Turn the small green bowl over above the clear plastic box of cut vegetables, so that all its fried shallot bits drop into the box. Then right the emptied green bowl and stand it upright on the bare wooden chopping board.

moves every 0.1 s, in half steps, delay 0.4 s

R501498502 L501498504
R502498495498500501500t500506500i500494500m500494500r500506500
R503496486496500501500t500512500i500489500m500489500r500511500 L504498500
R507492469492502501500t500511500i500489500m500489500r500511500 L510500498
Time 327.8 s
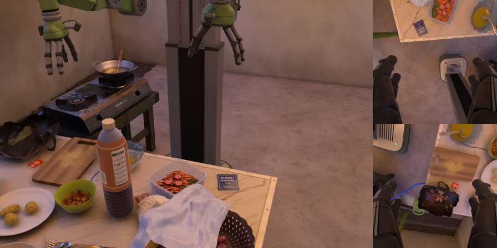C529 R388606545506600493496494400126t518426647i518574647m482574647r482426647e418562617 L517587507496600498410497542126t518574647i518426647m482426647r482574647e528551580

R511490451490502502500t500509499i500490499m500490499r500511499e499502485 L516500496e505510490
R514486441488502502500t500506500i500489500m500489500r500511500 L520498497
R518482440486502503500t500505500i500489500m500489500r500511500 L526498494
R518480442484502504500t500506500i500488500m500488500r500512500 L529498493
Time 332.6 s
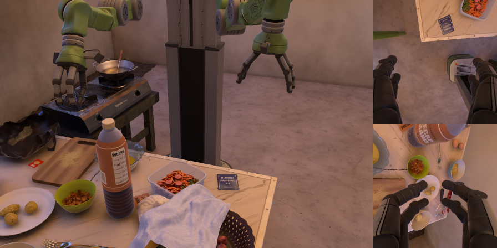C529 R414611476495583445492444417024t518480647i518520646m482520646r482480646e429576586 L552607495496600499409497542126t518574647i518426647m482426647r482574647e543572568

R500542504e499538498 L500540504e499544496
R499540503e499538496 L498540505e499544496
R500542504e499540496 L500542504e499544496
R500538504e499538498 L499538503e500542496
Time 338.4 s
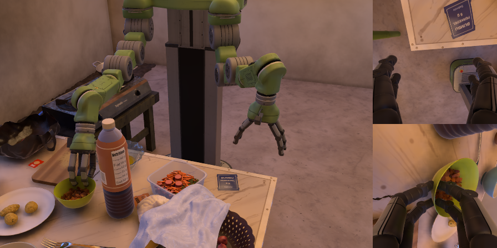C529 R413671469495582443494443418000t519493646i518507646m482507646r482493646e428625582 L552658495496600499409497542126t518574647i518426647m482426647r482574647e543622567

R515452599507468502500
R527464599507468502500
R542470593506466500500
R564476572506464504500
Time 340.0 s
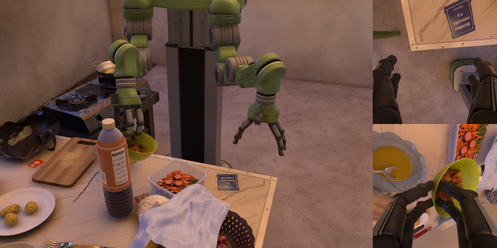C529 R451646488499591458573472438000t519493646i518507646m482507646r482493646e446619586 L552657495496600499409497542126t518574647i518426647m482426647r482574647e543622568

R532500471491488531500
R524498480492490524500
R515500488494492517500e519484499 Le500502496
R505498496
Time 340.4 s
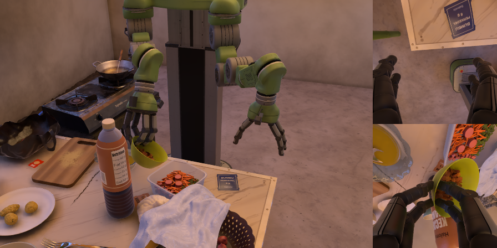C529 R459646479482586453585489448000t519493646i518507646m482507646r482493646e456611582 L552657495496600499409497542126t518574647i518426647m482426647r482574647e543622568

Ri500482490r500516492
hold
hold
hold
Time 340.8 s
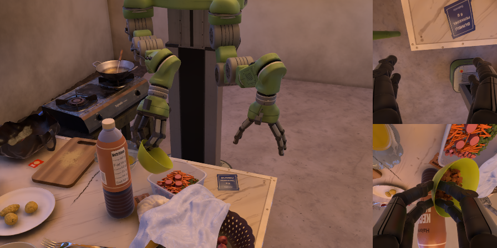C529 R463646475474582448588498453000t519493646i518507646m482507646r482493646e461608582 L552657495496600499410497542126t518574647i518426647m482426647r482574647e543622567

hold
hold
hold
R501498504495498510500
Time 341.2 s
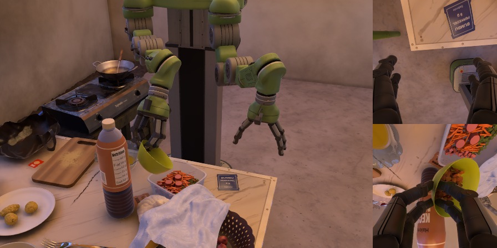C529 R463646475474581448588498453000t519493646i518507645m482507646r482493646e461608582 L552657495496600499409497542126t518574647i518426647m482426647r482574647e543622567

R503498503493494520500
R509500501491490527500
R508500499489490532500
R511504500486490535500
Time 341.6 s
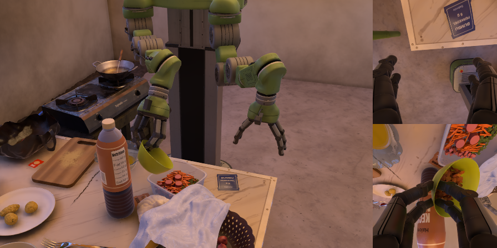C529 R463646475472580447589500454000t519493646i518507645m482507646r482493646e461609582 L552657495496600499409497542126t518574647i518426647m482426647r482574647e543622567

R511504502486488535500
R514502503486488535500
R514498503484490536500
R516500507483490534500
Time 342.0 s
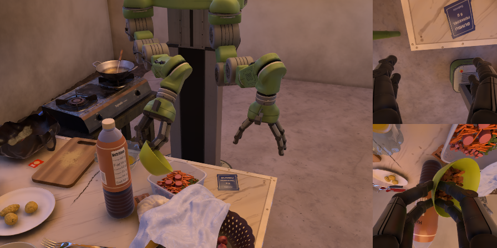C529 R465646474460568439590517459000t519493646i518507645m482507646r482493646e466616585 L552657495496600499409497542126t518574647i518426647m482426647r482574647e543622567

R516498507481490535500
R518500508481490535500
R519498510481490535500
R520500514481490533500
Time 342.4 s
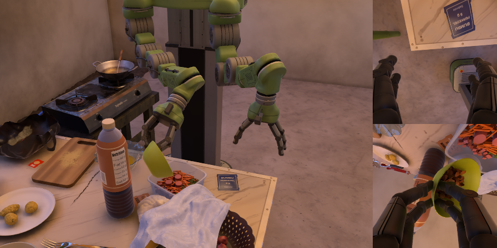C529 R468646473450549428586535464000t519493646i518507645m482507646r482493646e470627590 L552657495496600499409497542126t518574647i518426647m482426647r482574647e543622567

R520500514479490534500
R521502516479492534500
R519504516479492534500
R521504516478492532500
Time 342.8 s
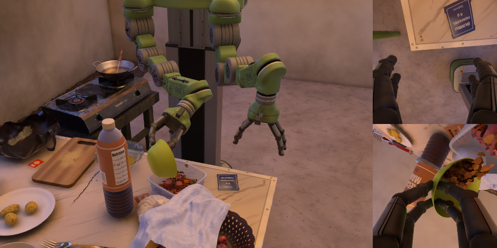C529 R472645475447525419578551465000t519493646i518507645m482507646r482493646e472638595 L552657495496600499409497542126t518574647i518426647m482426647r482574647e543622567

R522504517478492532500
R521504520478494532500
R521504520476494533500t500513493i500482491m500484492
R521500520475494531500
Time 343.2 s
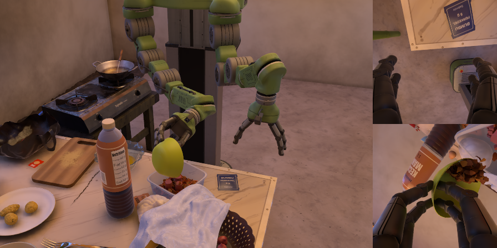C529 R477645477449500414566563460000t519493646i518507645m482507646r482493646e473648600 L552657495496600499409497542126t518574647i518426647m482426647r482574647e543622567

R521502520475496531500
R515500518480498525500
R511500513486498518500
R505498509491498510500
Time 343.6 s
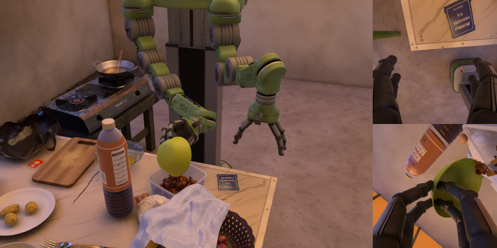C529 R482645481456474414553570452000t519493646i518507645m482507646r482493646e473654603 L552657495496600499409497542126t518574647i518426647m482426647r482574647e543622567

hold
hold
hold
hold
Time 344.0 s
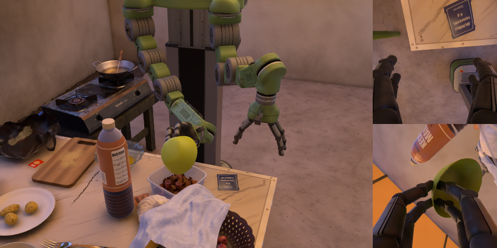C529 R485646483462460417544571445000t519494646i518507645m482507646r482493646e473655602 L552657495496600499409497542126t518574647i518426647m482426647r482574647e543622567

hold
R497496503
R494496502500502500500
R495496504
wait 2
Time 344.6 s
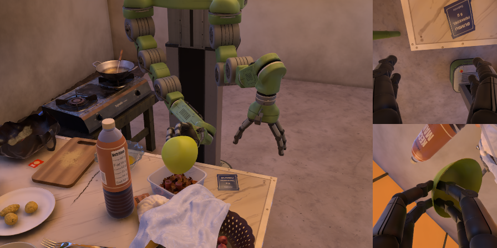C529 R485646483462459417544571445000t519494646i518507645m482507646r482493646e473655602 L552657495496600499409497542126t518574647i518426647m482426647r482574647e543622567

R499496503
R499496503500500496500
R499494503499504487500
R498490505498508477500
R496486506497510469500
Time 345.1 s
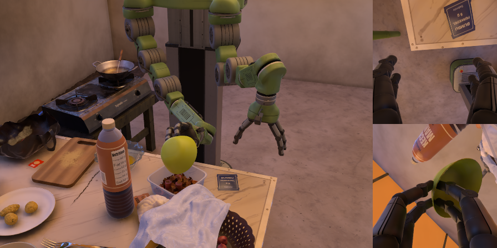C529 R485645483462459417543571444000t519494646i518507645m482507646r482493646e473654602 L552657495496600499409497542126t518574647i518426647m482426647r482574647e543622567

R488486507497510465500
R479482508496512463500
R472482511498512462500
R465480514498512462500
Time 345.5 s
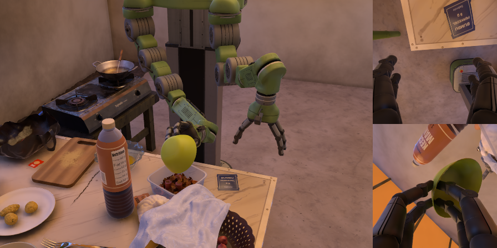C529 R484645483454463419549565442000t519494646i518507645m482507646r482493646e477649599 L552657495496600499409497542126t518574647i518426647m482426647r482574647e543622567

R457484516496512463500
R453486516496512463500
R449490517496512463500
R443496520496512463500
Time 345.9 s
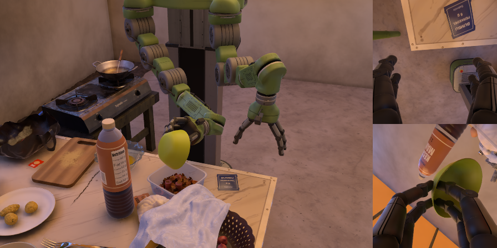C529 R481642484441474424559551437000t519494646i518507645m482507646r482493646e479645598 L552657495496600499409497542126t518574647i518426647m482426647r482574647e543622567

R436500523496512463500
R434502523496512463500
R432502524496512463500
R429504527496512463500
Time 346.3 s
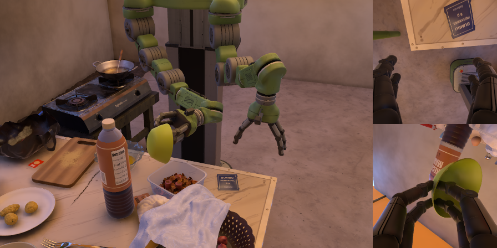C529 R469640487429493430565530431000t519493646i518507645m482507646r482493646e475647599 L552657495496600499409497542126t518574647i518426647m482426647r482574647e543622567

R427504528496512463500
R426506531499512464500
R424504531497512465500
R425506533496512463500
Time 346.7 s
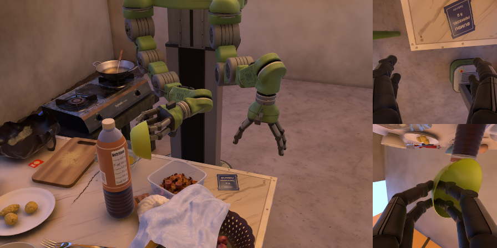C529 R455642491424512436565511425000t519493646i518507645m482507646r482493646e469651600 L552657495496600499409497542126t518574647i518426647m482426647r482574647e543622567

R425504533496512463500
R426502535498512462500
R426500535499512464500
R426498537497514465500
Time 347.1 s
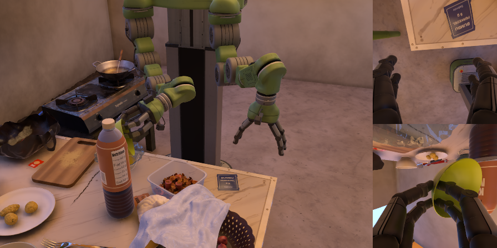C529 R439644497425531442559492420000t519493646i518507645m482507646r482493646e461654602 L552657495496600499409497542126t518574647i518426647m482426647r482574647e543622567

R430500535496514463500
R432502535496512463500
R434506536496512463500
R438512534498512462500
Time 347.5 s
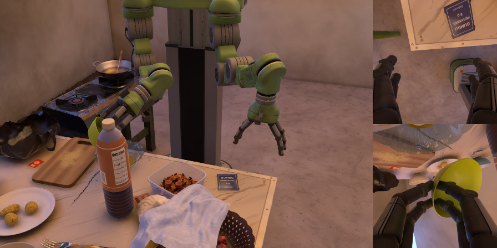C529 R424645504432550447548477415000t519493646i518507645m482507646r482493646e452654602 L552657495496600499409497542126t518574647i518426647m482426647r482574647e543622567

R442516533498512462500
R448524531499512464500
R451530529497512465500
R457534527496512463500
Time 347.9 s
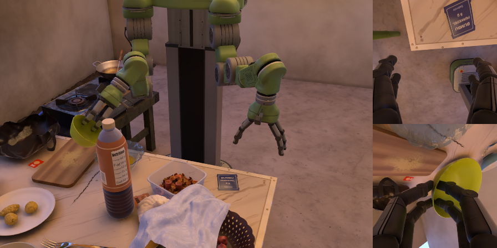C529 R410647511443567452532463413000t519493646i518507645m482507646r482493646e442653602 L552657495496600499409497542126t518574647i518426647m482426647r482574647e543622567

R463538525496512463500
R467542521496512463500
R472546517496510463500
R480550514498510462500
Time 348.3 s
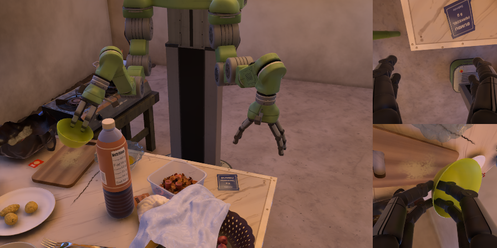C529 R400653517459579455513456411000t519494646i518507645m482507646r482493646e432655604 L552657495496600499409497542126t518574647i518426647m482426647r482574647e543622567

R488548509499510468500
R493546505498506479500
R497536503498502490500
R499522503
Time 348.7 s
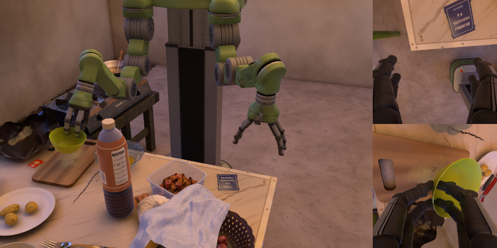C529 R394663521479587455493453412000t519494646i518507645m482507646r482493646e423658607 L552657495496600499409497542126t518574647i518426647m482426647r482574647e543622567

R501510502t499513493i501482491m501484493r501516493
hold
hold
hold
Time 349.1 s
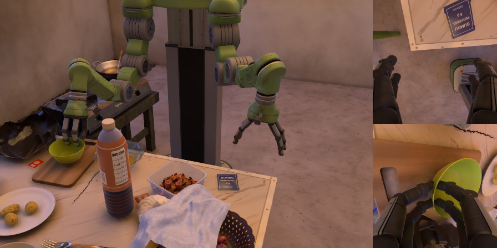C529 R393672522489589456483454413000t519494646i518507645m482507646r482493646e421661609 L552657495496600499409497542126t518574647i518426647m482426647r482574647e543622567

hold
hold
R501500502
hold
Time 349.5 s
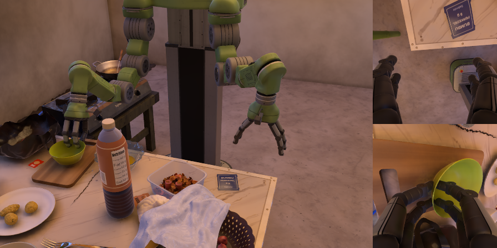C529 R393673522489589456483454413000t518493646i518507645m482507646r482493646e421661609 L552657495496600499409497542126t518574647i518426647m482426647r482574647e543622567

R501500502
R501500502
hold
Rt500510495i501486493m501488494r501513494
Rt500503498i500495498m500496498r500504498
Rt500499500i500501500m500501500r500499500
Rt500499500i500501500m500501500r500499500
Rt500499500i500502500m500502500r500499500
